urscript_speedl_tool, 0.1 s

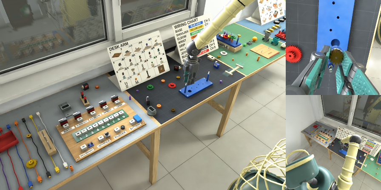R 293 909 1164, 2 100 0, 42 -1 -91, 23. Base. Camera 1017, 0 66 75, 100 0 0

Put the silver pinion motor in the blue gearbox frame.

speedl(in_tool([0.000, -0.003, 0.141, 0.00, 0.00, 0.00]), a=5)
rq_move(221)
set_base([0.000, 0.000, 0.00])
